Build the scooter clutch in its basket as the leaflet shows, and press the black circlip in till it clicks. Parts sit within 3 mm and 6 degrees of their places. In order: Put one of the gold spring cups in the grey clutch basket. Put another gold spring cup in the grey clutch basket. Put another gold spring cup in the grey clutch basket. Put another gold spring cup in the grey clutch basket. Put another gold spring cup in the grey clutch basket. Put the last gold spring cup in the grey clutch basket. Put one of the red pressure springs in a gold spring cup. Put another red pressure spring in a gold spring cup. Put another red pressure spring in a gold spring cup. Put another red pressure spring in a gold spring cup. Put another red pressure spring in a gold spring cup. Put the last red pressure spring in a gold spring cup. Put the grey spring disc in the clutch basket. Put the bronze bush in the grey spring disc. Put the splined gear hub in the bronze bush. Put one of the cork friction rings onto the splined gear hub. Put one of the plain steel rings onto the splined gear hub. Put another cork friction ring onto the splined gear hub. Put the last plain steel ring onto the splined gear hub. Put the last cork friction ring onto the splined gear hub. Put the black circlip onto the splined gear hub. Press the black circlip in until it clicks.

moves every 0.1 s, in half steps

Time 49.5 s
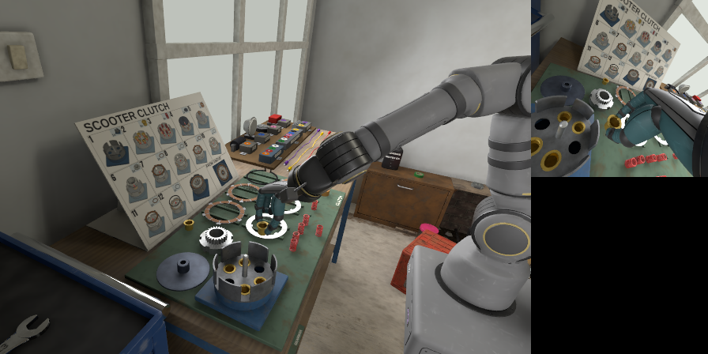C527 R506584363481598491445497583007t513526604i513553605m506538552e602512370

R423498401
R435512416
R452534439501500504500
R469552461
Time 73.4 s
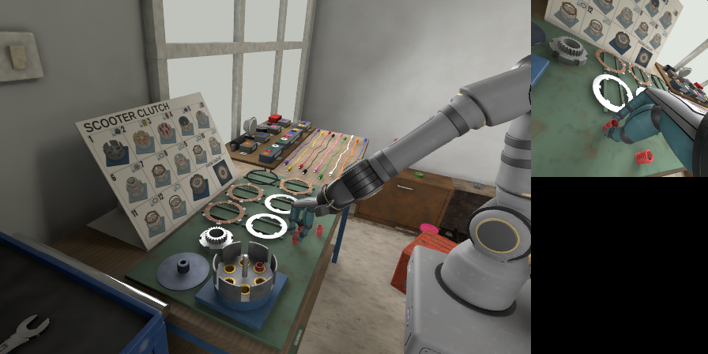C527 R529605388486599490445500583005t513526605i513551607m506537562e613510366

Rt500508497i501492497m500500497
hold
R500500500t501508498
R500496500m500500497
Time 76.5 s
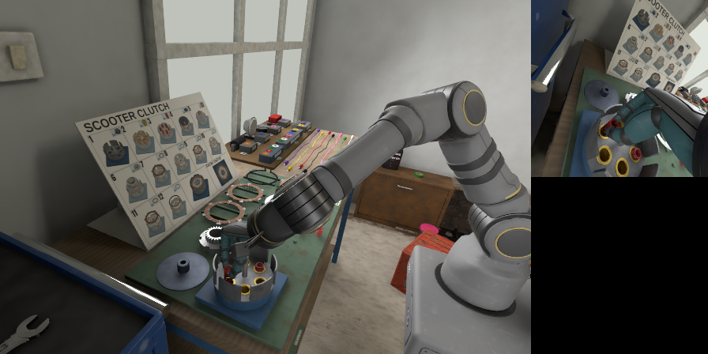C527 R493594347485598492445498583004t513527604i513551606m506537555e581525370

R502504499
R502506499501500504500
R502510499
R502510501
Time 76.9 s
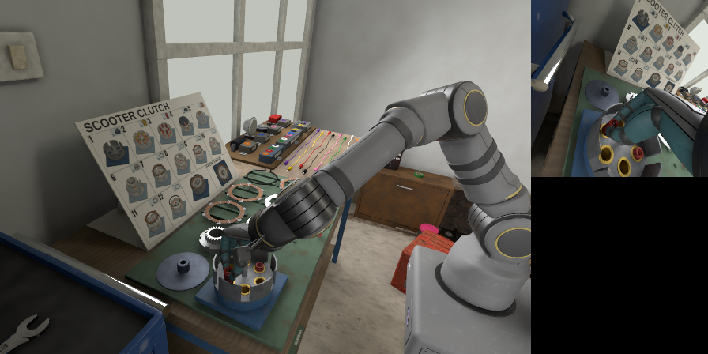C527 R493595346483598492445497583004t513527604i513551606m506537555e581525370

R501510502e493506506
hold
hold
hold
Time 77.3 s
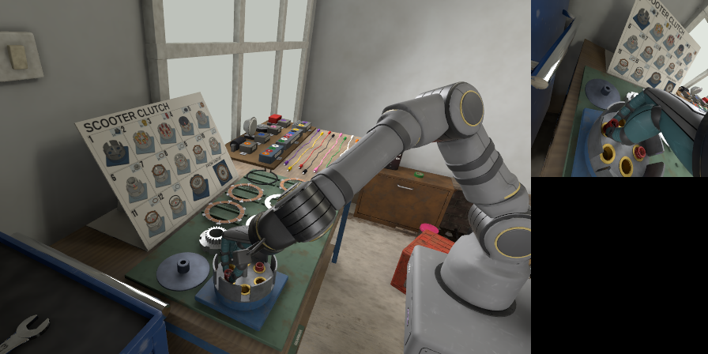C527 R493596346483598492445497583004t513527605i513551606m506537555e580525371

hold
hold
R502504501
R502508501t501506499i501494498
R502510501t500502500i500498500
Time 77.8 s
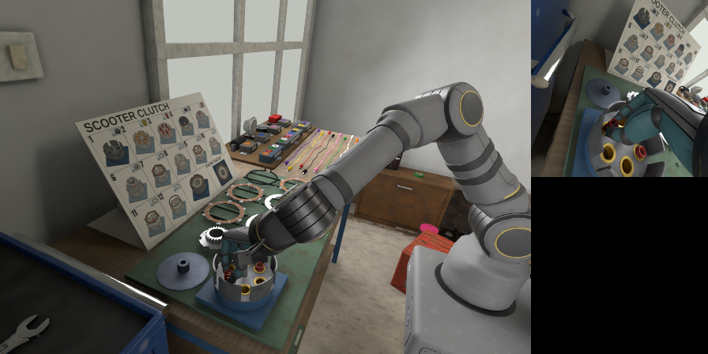C527 R494596346483598492445497583004t513527605i513551606m506537555e580525371

R501508502t500499500i500501500
Rt500499500
Rt500498500i500502500
Rt500498500i500503500
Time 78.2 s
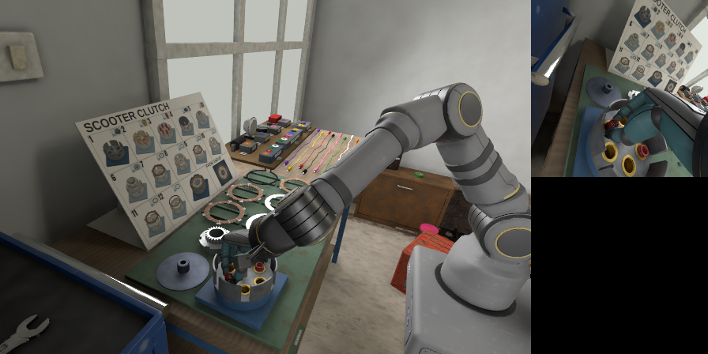C527 R494598346483598492445497583007t513525605i513552606m506537555e580526371

R501494502i500502500
R501470502t500494499i500507499m500500502
R501444504t500496499i500505499m500501503
R507432511501498498500t500497500m500500504
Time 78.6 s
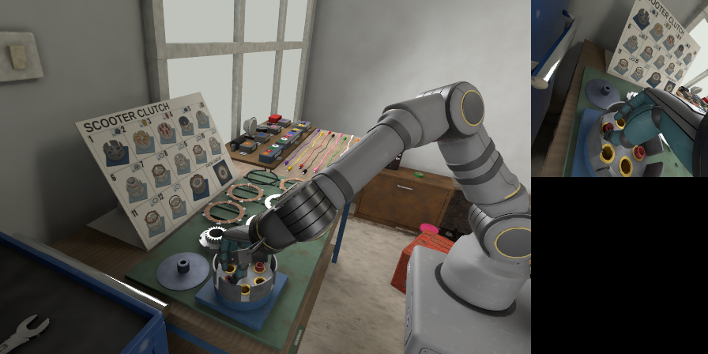C527 R494594346483598492445497583014t513521604i513557605m506537556e581525371

R517434522503494497500t500499500m499500505
R533454543507484494500
R549474563510476491500m500500502
R567496585513466488500m500500502
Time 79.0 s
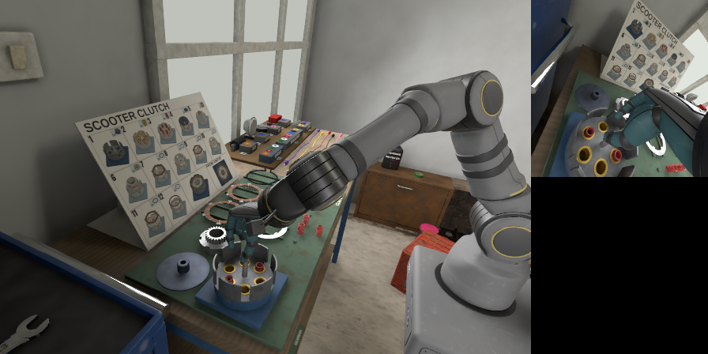C527 R498586352486599494439496580015t512520604i513559605m505537561e588519372

R578514601515460486500e602452509
R586526611517456485500
R590534616518456483500
R592538618520454482500
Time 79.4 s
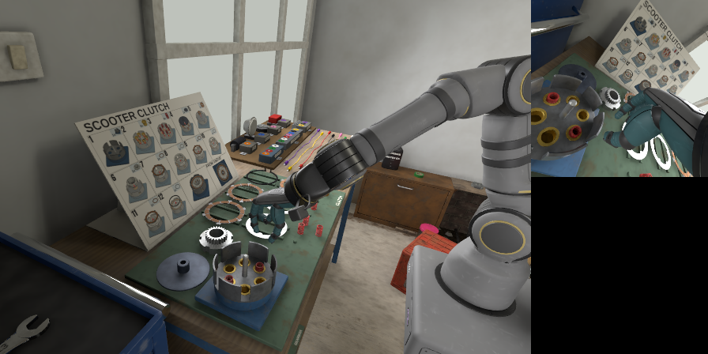C527 R508588366493600499425495566015t512520604i513559605m505537562e605512372

R592540618520454482500
R591540618520454482500
R588536615519456485500
R576528602517460487500
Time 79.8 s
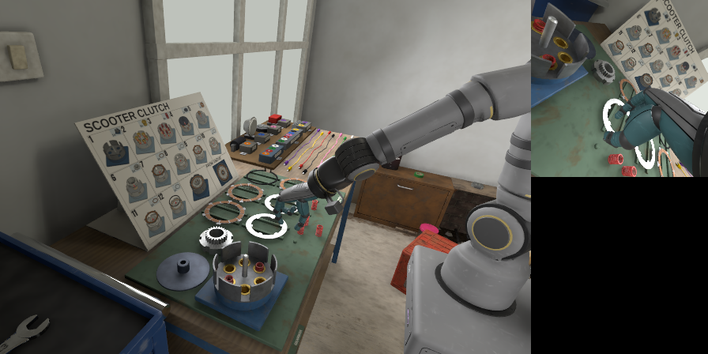C527 R523595384502600509411497545015t512520604i513559605m505537562e615509362

R560522583514468490500
R540512553
R521506530
R508502512
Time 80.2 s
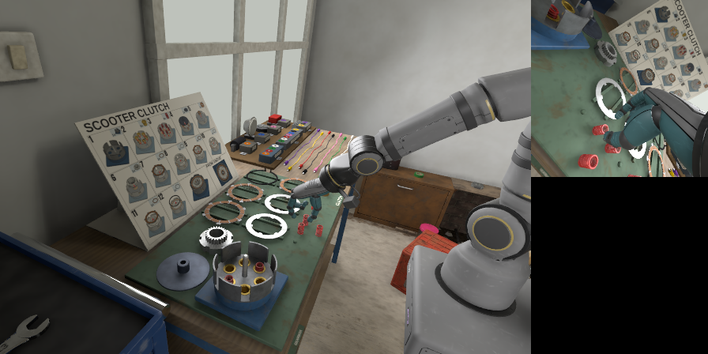C527 R532598397505599516404500529015t512520604i513559605m505537562e617509361

R501500504502498499500
R501500502
hold
hold
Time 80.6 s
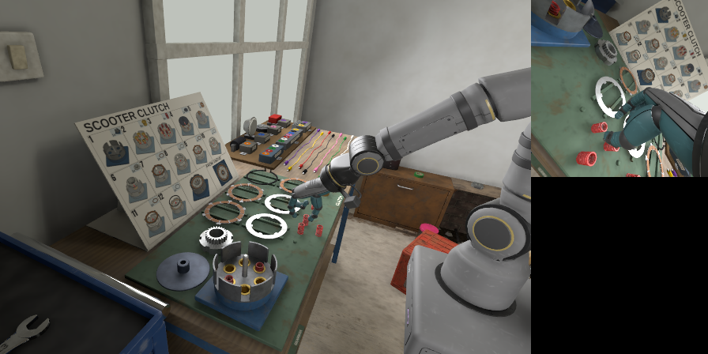C527 R533598397505598517404499529015t512520604i513559605m505537562e618509360

R501512502
R501524502
R501532502
R501534502t500502500i500498500
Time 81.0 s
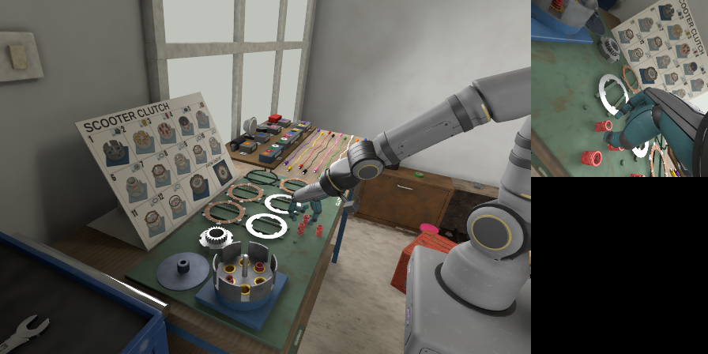C527 R533602397505598517404500529015t512520604i513559605m505537562e616509362

R500526500t500504500i500496500
R500520500t500504500
Rt500504500i500496500
Rt500504500i500496500
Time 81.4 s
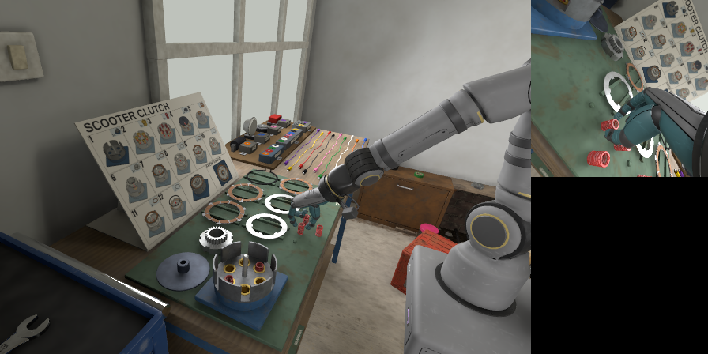C527 R533605397505598517404500529009t513524604i513555605m505537562e615509365

Ri500496500
Rt500504500i500496500
Rt500504500i500496500
Rt500501500i500498500
Rt501505498i501495498m500500499
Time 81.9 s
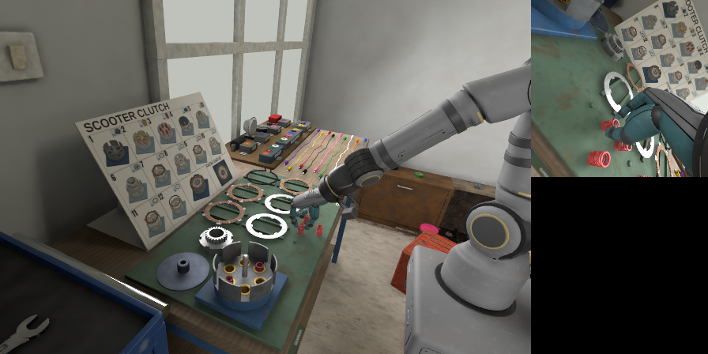C527 R533605397505598517404499529005t513527605i513552606m505537562e615509365

R499498502t501506498i501494498m500500497
R498482501t501508498i501492498
R495464497m500500497
R485446483500494500500m500500497
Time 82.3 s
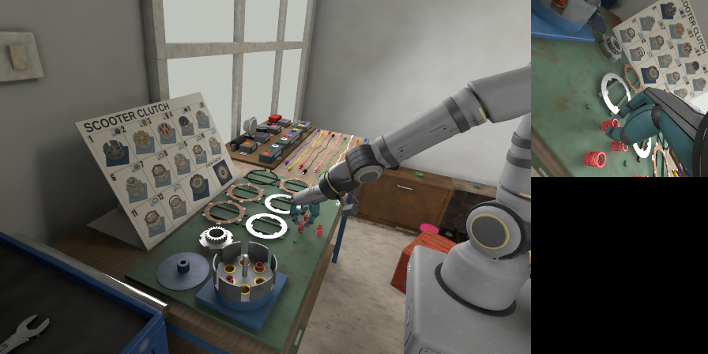C527 R533602397505598517404500529004t513527604i513551606m505537559e615509364

R470438465500488500500
R449438443498482501500m500500497
R434442425498478501500
R421450410498474501500
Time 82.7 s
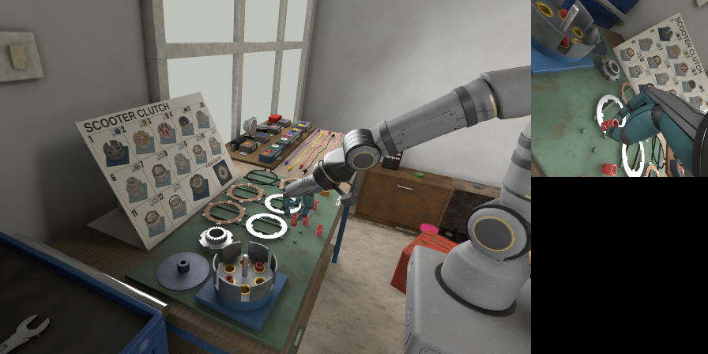C527 R525592388503598517402500520004t513527604i513551606m505537556e617509360

R413456402501474502500m500500498
R407460397501472502500
R407464395501472502500
R410474400499474502500e434520562
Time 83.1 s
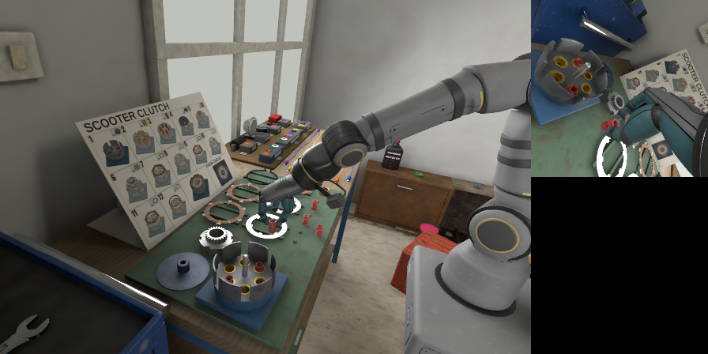C527 R511586372500598518400499505004t513527604i513551606m505537554e611510367

R419486410499476502500e430526554
R434504427499482502500
R450522445501486502500
R470542467
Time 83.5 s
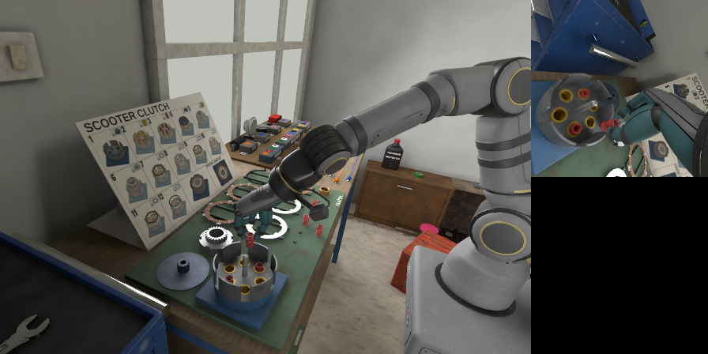C527 R501587360498598518400499495004t513527604i513551606m505537554e601514374

R485552483
R494542493
hold
R500510500
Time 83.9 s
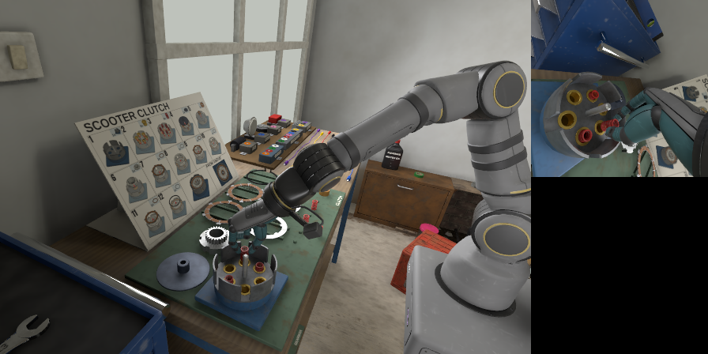C527 R499593359497598518400498494004t513527604i513551606m505537554e596516375

R501504502498500501500
hold
hold
R501502502
R501504502498500499500
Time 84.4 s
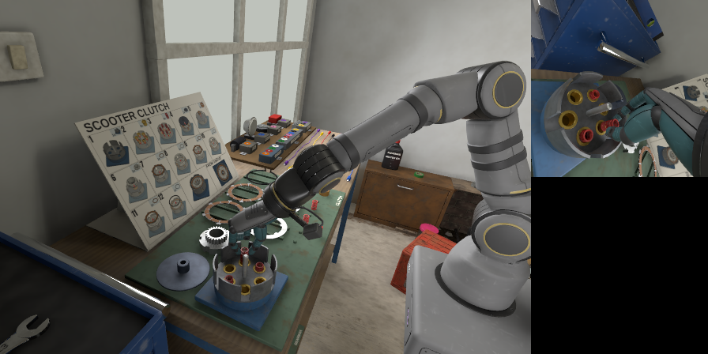C527 R499594359497598517400498494004t513527604i513551606m505537554e596516375

R501508504
R501510502
R501510502
R501510502
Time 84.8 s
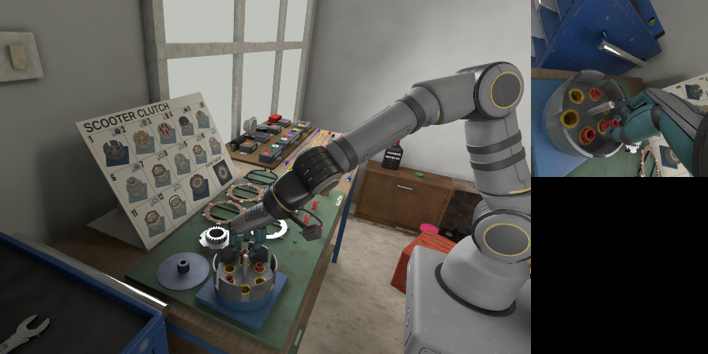C527 R499595359498599516400499494004t513527604i513551606m505537554e595516376

hold
hold
hold
hold
R500504500
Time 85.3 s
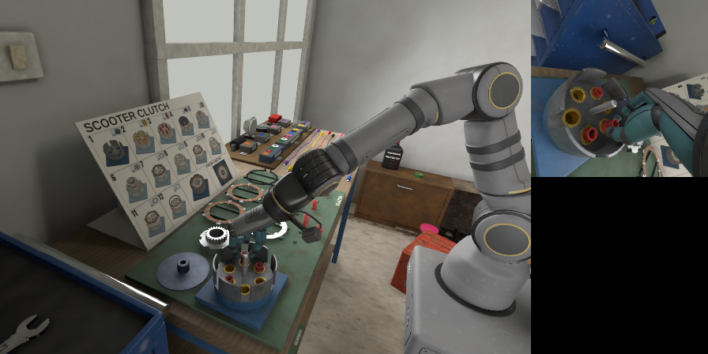C527 R500596359498599516400499494004t513527604i513551606m505537554e595516376

R500508500t500505498i501495498
R500510500t500502500i500498500
R501508502t500499500i500501500
Rt500499500i500501500
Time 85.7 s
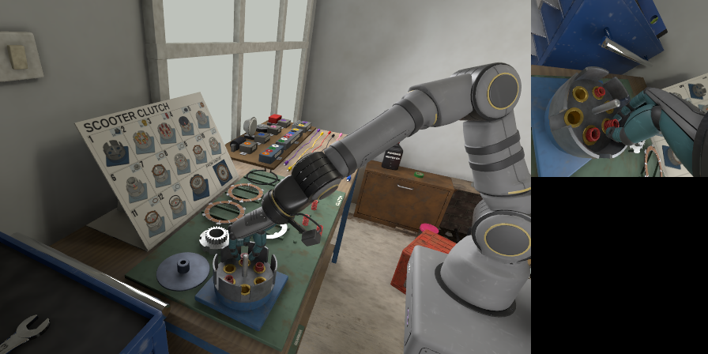C527 R500597359498599516400499494005t513527605i513552606m505537554e594517375

Rt500498500i500502500
Rt500498500i500503500
R501496502t500496500i499504500
R501476502m500500502
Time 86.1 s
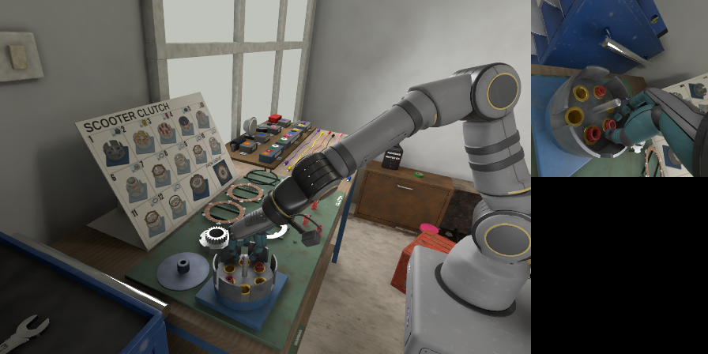C527 R500598359498599516400499494009t512524605i513555606m505537554e594517375

R503456503t500499500i500501500m500498503
R511446509498500501500t500497500i500503500m500499506
R522450521496500499500
R542464538492500500500
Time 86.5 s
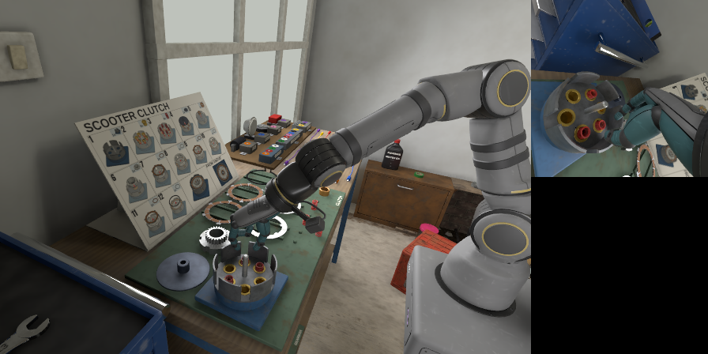C527 R501591360498599516400499494013t512521605i513558606m505536559e598515375

R558480553487500499500m500501503
R571496561485500498500m500500502
R574508565483500498500
R576516566482500497500m500500501e564488505
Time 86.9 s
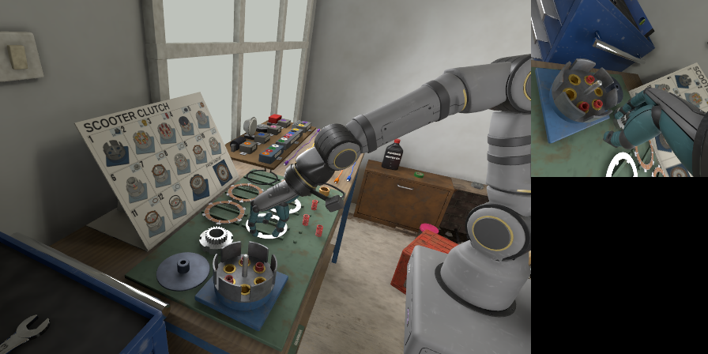C527 R511589368498600508400499493015t512520605i512559606m505536562e609511374

R577520570482500497500e562496529
R580522573482502497500e567506554
R588522579481500497500e579516578
R594522584479500500500
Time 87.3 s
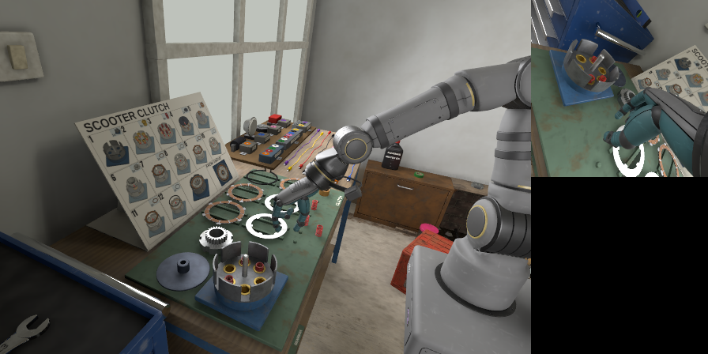C527 R523593378500600499400500494015t512520605i512559606m505536562e619511381

R599524587479500500500
R598526585479500498500
R587524576481500497500
R573520561485500498500
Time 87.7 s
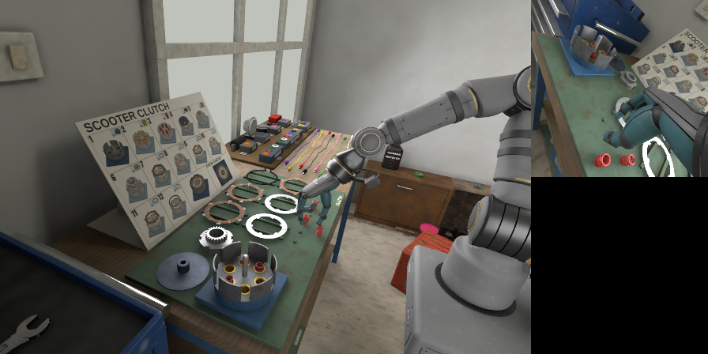C527 R538596391500599487400500494015t512520605i512559606m505536562e634518394

R548514541489500499500
R527508522
hold
hold
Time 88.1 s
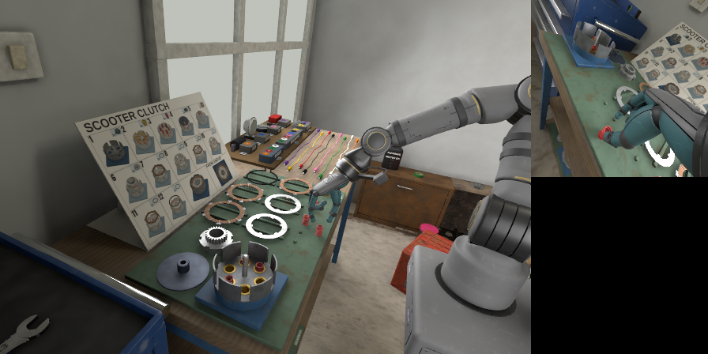C527 R544598396501598483400499494015t512520605i512559606m505536562e641522398

hold
hold
R499512504
R499522504
R499532504
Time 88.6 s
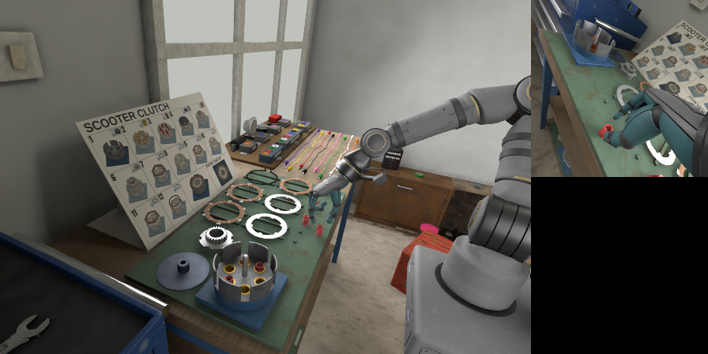C527 R544599396501598483400500494015t512520605i512559606m505536562e640522398

R499532502t500503500i500495500
R499528502t500506500i500493500
R498520501i500493500
R500512500t500505500i501493500
